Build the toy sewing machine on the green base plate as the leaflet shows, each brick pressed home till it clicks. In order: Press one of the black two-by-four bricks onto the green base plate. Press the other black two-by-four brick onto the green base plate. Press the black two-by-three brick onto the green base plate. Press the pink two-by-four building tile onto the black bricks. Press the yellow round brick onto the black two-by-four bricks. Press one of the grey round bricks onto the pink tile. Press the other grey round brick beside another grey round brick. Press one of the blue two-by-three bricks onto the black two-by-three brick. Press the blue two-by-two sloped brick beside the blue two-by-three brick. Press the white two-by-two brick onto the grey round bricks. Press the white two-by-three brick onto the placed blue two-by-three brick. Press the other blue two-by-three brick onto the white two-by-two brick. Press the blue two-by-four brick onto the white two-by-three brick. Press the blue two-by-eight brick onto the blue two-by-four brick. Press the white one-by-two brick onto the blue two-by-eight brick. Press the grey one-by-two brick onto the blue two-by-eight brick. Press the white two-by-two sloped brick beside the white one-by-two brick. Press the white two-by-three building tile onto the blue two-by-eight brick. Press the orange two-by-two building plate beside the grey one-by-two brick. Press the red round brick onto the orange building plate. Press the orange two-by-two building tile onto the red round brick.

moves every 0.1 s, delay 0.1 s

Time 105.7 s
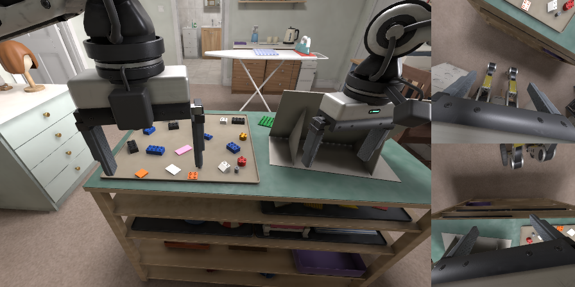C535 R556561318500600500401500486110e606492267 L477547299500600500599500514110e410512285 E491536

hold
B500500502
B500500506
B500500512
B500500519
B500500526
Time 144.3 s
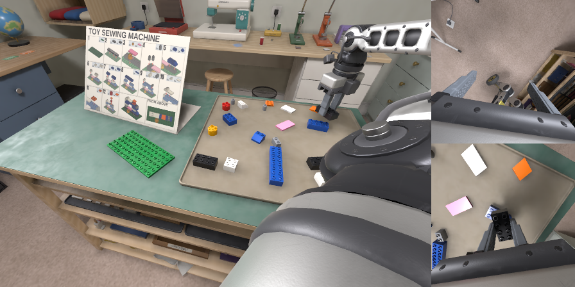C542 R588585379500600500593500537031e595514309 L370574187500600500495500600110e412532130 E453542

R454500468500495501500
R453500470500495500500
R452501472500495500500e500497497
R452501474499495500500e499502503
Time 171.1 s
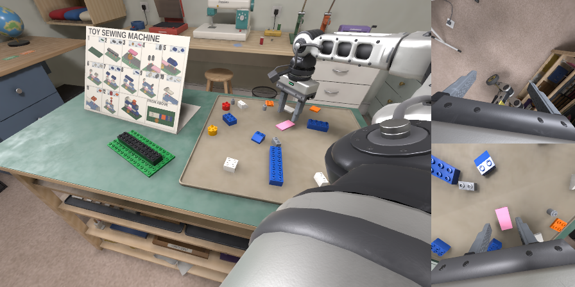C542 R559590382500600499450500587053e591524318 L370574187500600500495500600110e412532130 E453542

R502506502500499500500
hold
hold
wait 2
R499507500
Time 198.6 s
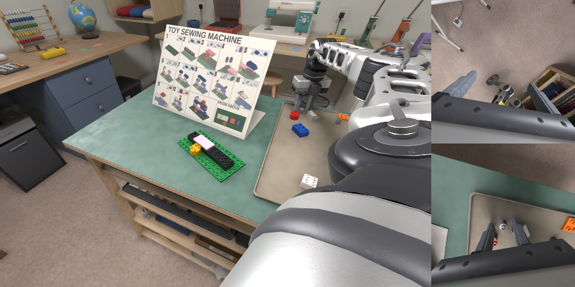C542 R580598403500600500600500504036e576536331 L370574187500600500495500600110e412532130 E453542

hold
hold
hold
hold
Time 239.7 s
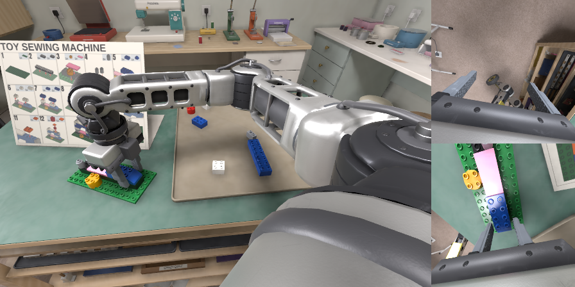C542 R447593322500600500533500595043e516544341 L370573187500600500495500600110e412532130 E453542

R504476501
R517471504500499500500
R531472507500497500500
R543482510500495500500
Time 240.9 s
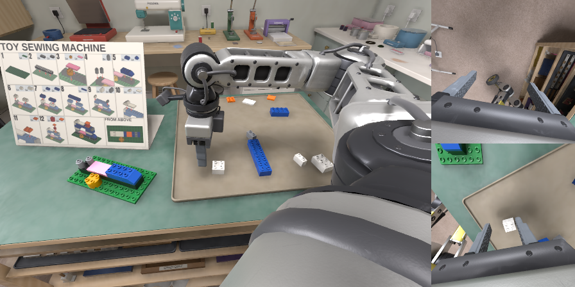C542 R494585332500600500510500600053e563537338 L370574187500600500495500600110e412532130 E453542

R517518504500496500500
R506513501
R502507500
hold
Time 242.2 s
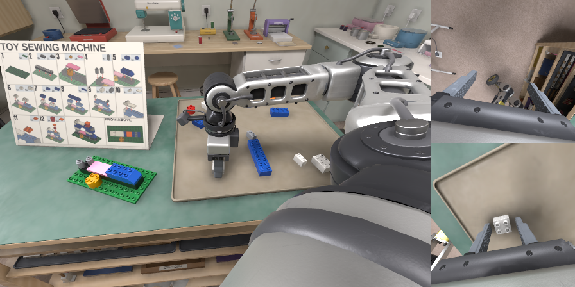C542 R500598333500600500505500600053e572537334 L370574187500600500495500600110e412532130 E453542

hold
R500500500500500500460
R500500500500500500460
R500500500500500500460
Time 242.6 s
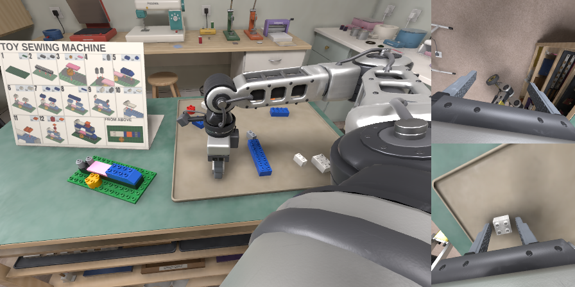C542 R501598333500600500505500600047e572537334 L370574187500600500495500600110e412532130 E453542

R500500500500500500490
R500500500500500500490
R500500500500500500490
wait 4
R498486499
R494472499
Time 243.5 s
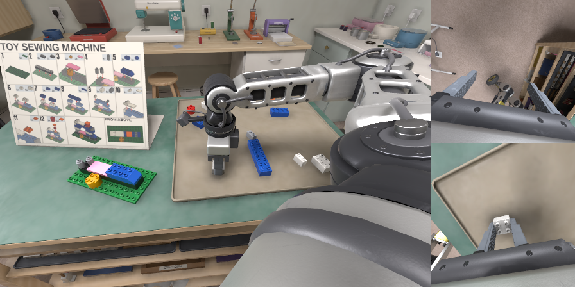C542 R501598333500600500505500600031e572537334 L370574187500600500495500600110e412532130 E453542

R481465496500501500500
R467465493499503499500e463499519
R455473491499504499500e448501521 Le500500500
R448482491500505500500
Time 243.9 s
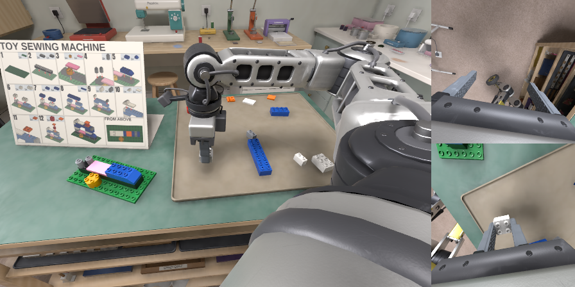C542 R490582331500600500508500600031e564535338 L370573187500600500495500600110e412531130 E453542

R444490493500505500500
R443493497501505500500
R442496499501505501500
R442497501500506501500
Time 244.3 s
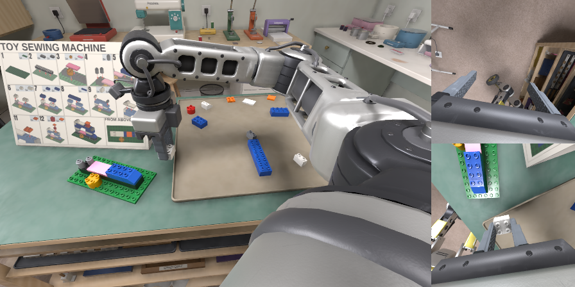C542 R467579329501600500515500599031e538538344 L370574187500600500495500600110e412532130 E453542

R443498503500506501500
R443499505501505501500
R443499506501505501500
R442500506500506501500
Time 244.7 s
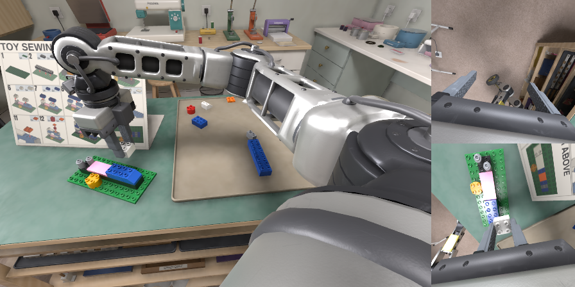C542 R442578330501600500523500597031e515537342 L370574187500600500495500600110e412532130 E453542

R442502506500506501500
R445505507501505501500
R457510506501504501500
R472515505
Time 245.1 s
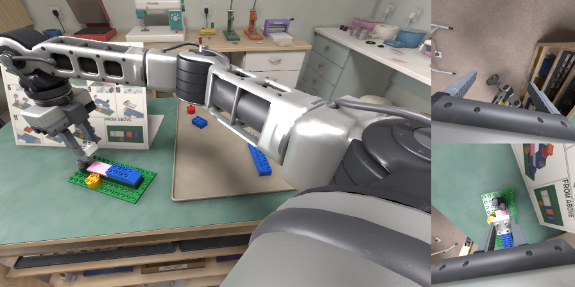C542 R419579333501600499531501595031e492535331 L370574187500600500495500600110e412532130 E453542

R486515504501501501500
R495511502
R500506501
R501503501
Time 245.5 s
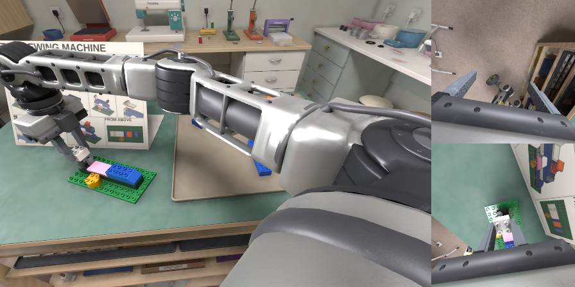C542 R413585333500600500532500595031e484536325 L370574187500600500495500600110e412532130 E453542

hold
hold
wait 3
R500502500
R500505500
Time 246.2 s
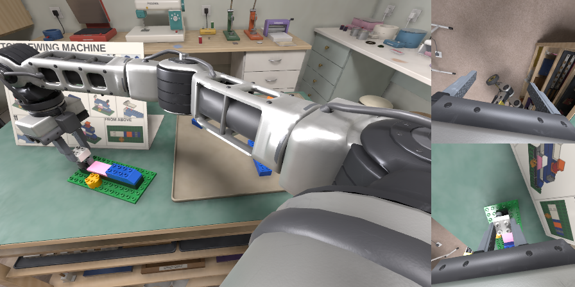C542 R413585334500600500532500595031e485536326 L370574187500600500495500600110e412532130 E453542

R500506500
R500506500
R500506500
R500506500
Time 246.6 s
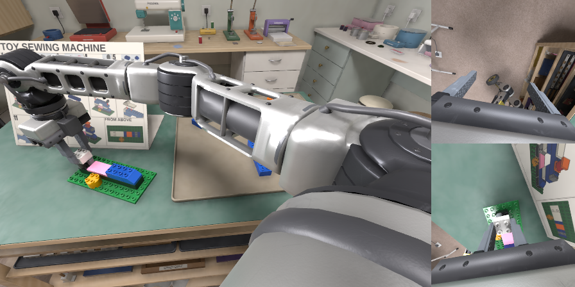C542 R413587334500600500532500595031e485537326 L370574187500600500495500600110e412532130 E453542

R500505500
R500506500
R500506500
R500506500
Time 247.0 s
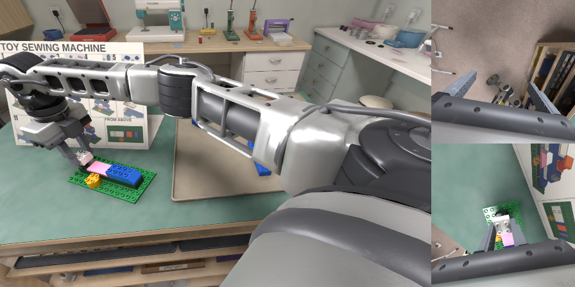C542 R413588334500600500532500595031e485538326 L369574187500600500495500600110e412532130 E453542

hold
hold
R500504500
R500501500500500500514
R500501500500500500512
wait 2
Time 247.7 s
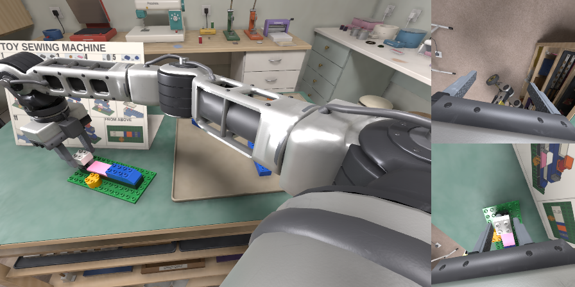C542 R413589334500600500532500595043e485538326 L370574187500600500495500600110e412532130 E453542

R500497500
R502486500
R507474500
R522470501500502500500
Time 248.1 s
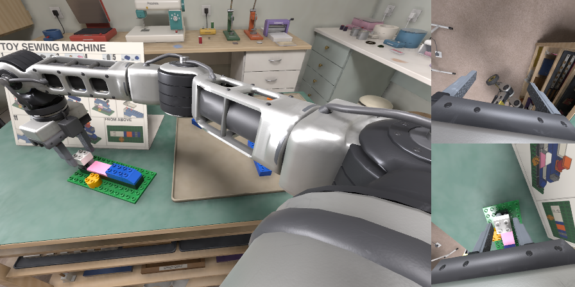C542 R414586334500600500532500595043e485537326 L370574187500600500495500600110e412532130 E453542

R539474502500504500500
R551484502499506500500
R556493501499508499500
R558499501500509499500
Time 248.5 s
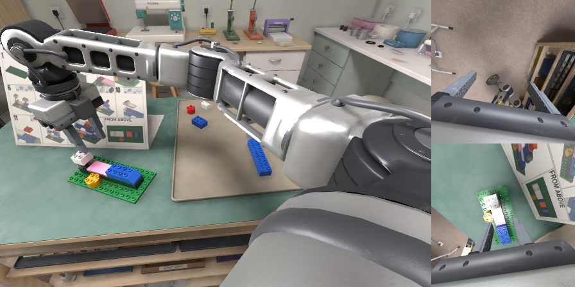C542 R428576334499600500537500593043e499534336 L370574187500600500495500600110e412532130 E453542

R558501502500510499510
R558502502499510499500
R558502501499510499500
R558502501499510500500
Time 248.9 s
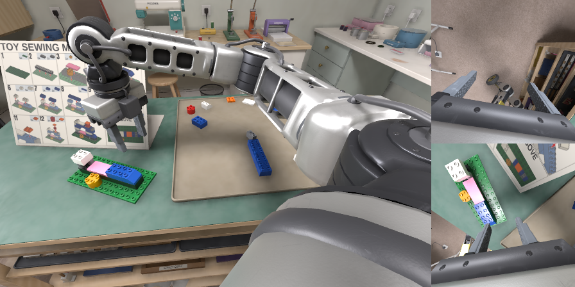C542 R452576334500600501549500587053e522537343 L370574187500600500495500600110e412532130 E453542

R558503501499510499500
R558503501499509499500
R557503501500509499500
R557504502500510499500
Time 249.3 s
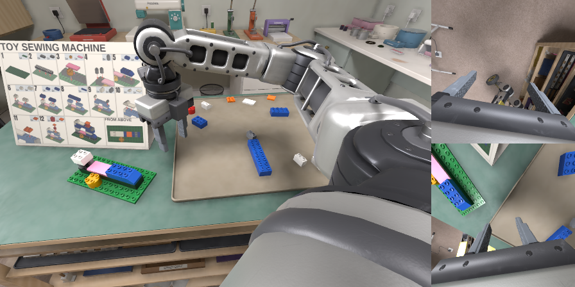C542 R477576335499600500561500579053e547537343 L370574187500600500495500600110e412532130 E453542

R557504502499510499500
R558504501499510500500
R557504501500509500500
R557505501500509499500
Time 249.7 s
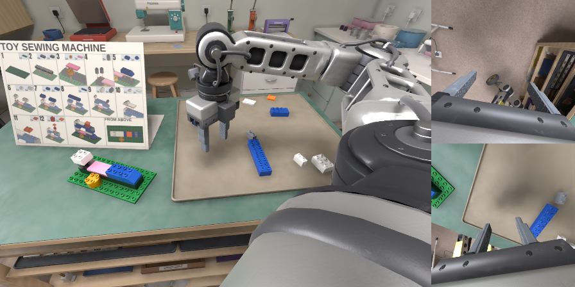C542 R501578335500600500572500569053e573533334 L370574187500600500495500600110e412532130 E453542

R557505502499510499500
R557505502499510500500e544487449
R556505501500509500500e538488446
R556506501500509500500e531488445
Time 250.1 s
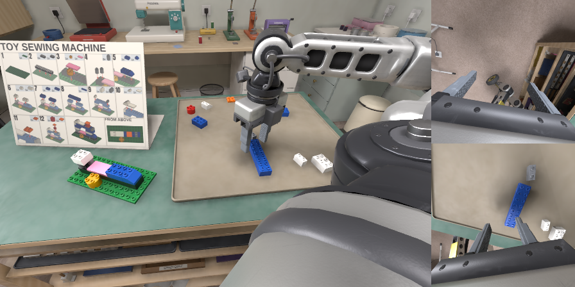C542 R525580336500600500581500559053e594526314 L370574187500600500495500600110e412532130 E453542

R557507502500509499500e525489446
R557507502500510499500
R556507501500510500500
R555510501500510500500
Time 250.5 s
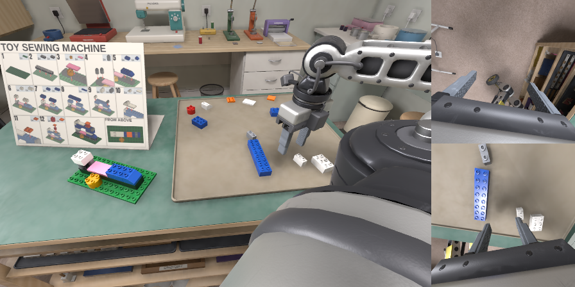C542 R549583336500600500588500547053e605522291 L370574187500600500495500600110e412532130 E453542

R551513501500509499500
R537516501500507499500e502501481
R522517501500504499500e501504492
R509513501500502500500
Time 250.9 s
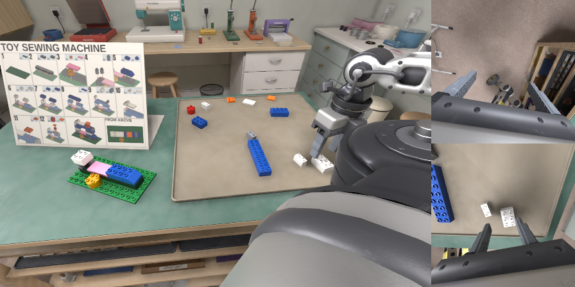C542 R570588336500600499594500535053e608520276 L370574187500600500495500600110e412532130 E453542

R503506500
R500502500
hold
hold
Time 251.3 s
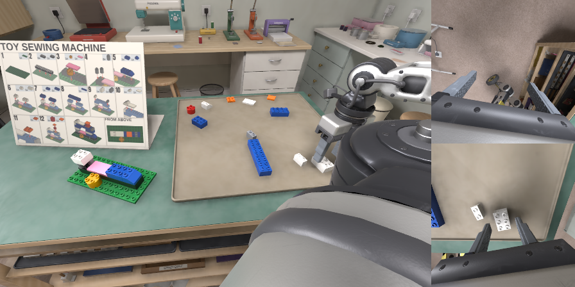C542 R573592336500600499594501533053e608521275 L370574187500600500495500600110e412532130 E453542

hold
R499505500
R498511500
R499515500
R500514500
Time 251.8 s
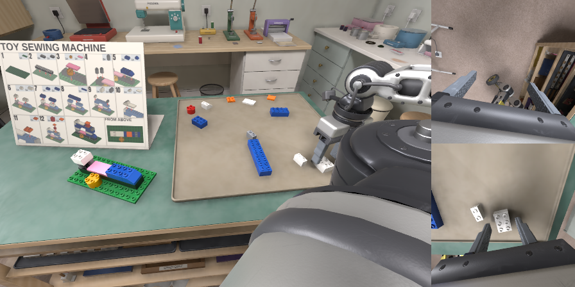C542 R572594336500600499594501533053e608521276 L370574187500600500495500600110e412532130 E453542

R500509500
R500504500
hold
hold
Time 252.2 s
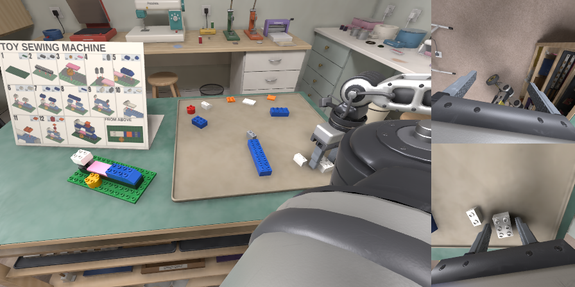C542 R572598336500600499594501533053e608522278 L370574187500600500495500600110e412532130 E453542

R500500500501500500460
R500500500501500500460
R500500500500500500460
R500500500500500500469
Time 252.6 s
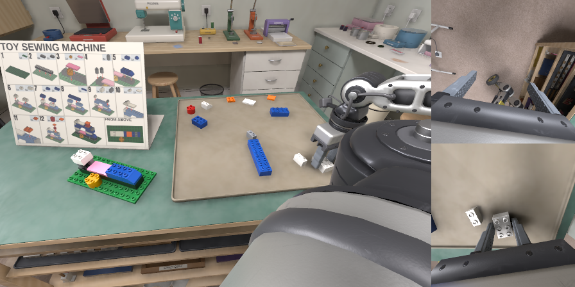C542 R572598336500600500594500533031e608522277 L370574187500600500495500600110e412532130 E453542

hold
hold
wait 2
R498487500
R493473501e500497497
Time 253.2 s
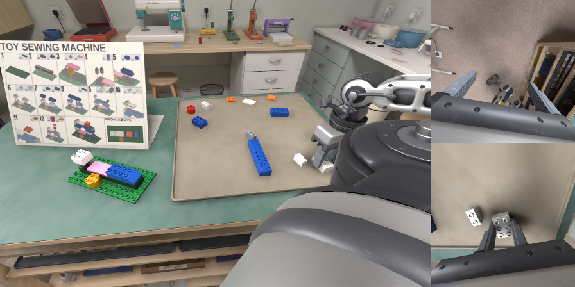C542 R572598336500600500594500533031e608522277 L370574187500600500495500600110e412532130 E453542

R480465501499498500500e500499505
R466466502499496500500e498500518
R454472502500493500500e495500530
R448480502500490500500e492504540
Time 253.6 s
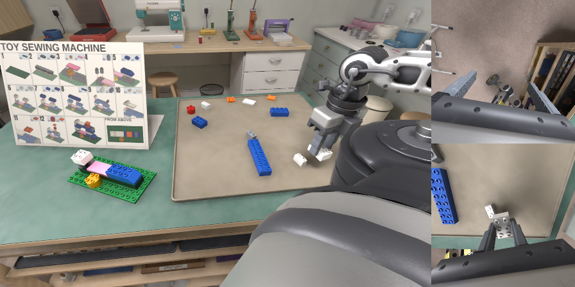C542 R564585337500600500593500536031e607521280 L369573187500600500495500600110e412532130 E453542

R445486501500489500500
R444490500499489500500
R443493498499489500500
R443494497500489500500
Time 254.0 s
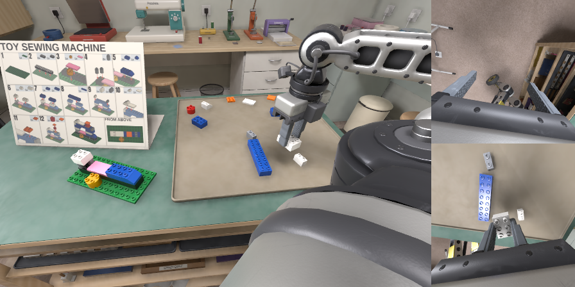C542 R541578338500600500587500550031e602523299 L370573187500600500495500600110e412532130 E453542

R444495496500489501500
R444495495500489501500
R444496494500489500500
R443498494500488500500
